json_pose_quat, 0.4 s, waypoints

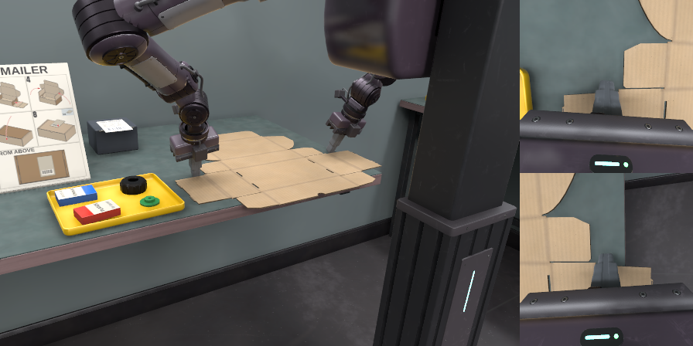R 487 -233 16, 37 18 -91, 7 -98 -16, 0. L 481 219 16, 37 -17 -91, -6 -99 16, 0. Base. Camera -514 631 447, 79 -48 -37, -50 -86 4
{"right": {"position": [0.487, -0.233, 0.016], "rotation": [0.086, -0.977, -0.019, -0.194], "gripper": 0.000}, "left": {"position": [0.481, 0.219, 0.016], "rotation": [0.083, 0.978, -0.014, 0.190], "gripper": 0.000}, "base": [0.000, 0.000, 0.000]}

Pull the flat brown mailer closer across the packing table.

{"right": {"position": [0.488, -0.227, 0.027], "rotation": [0.095, -0.981, -0.016, -0.171]}, "left": {"position": [0.475, 0.217, 0.029], "rotation": [0.082, 0.975, -0.033, 0.205], "gripper": 0.015}}
